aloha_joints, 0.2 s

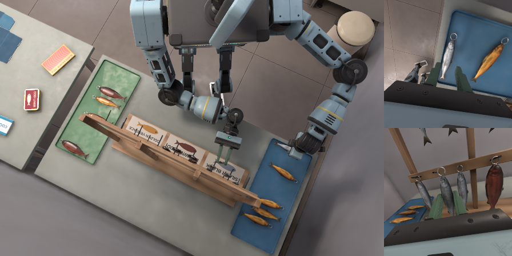R joints 57 -6 -70 75 -61 -89 -91, 568 17 141, 94 -35 0, -35 -94 -1, 25. L joints 102 53 -99 88 84 -73 -82, 519 355 64, -2 0 -100, 88 -47 -2, 36. Torso joints 431. Base. Camera 658 -124 1447, -18 1 -98, 6 100 0
[1.779, 0.932, -1.725, 1.537, 1.461, -1.266, -1.425, 0.32, 1.003, -0.100, -1.225, 1.302, -1.058, -1.555, -1.595, 0.23, 0.431, 0.000, 0.000, 0.000]

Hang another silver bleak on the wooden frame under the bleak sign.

[1.779, 0.933, -1.725, 1.537, 1.461, -1.265, -1.425, 0.32, 1.002, -0.099, -1.224, 1.307, -1.055, -1.554, -1.597, 0.21, 0.431, 0.000, 0.000, 0.000]
